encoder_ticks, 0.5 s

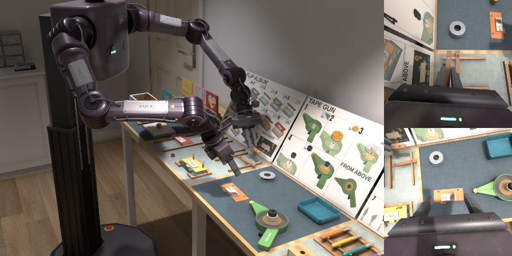R joints 42 35 -43 74 -60 -25 -126, 625 -170 107, 37 34 -86, 67 -75 0, 78. L joints 79 30 -116 67 -25 8 -97, 646 121 68, 35 -41 -84, -76 -65 0, 13. Torso joints 820. Camera 899 -1435 771, -29 88 -38, 95 31 0
2531,2447,1558,2888,1365,1761,616,78,2951,2392,727,2808,1764,2137,945,13,820

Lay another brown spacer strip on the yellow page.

2531,2447,1559,2890,1365,1761,616,78,2969,2423,736,2911,1749,2072,972,10,820
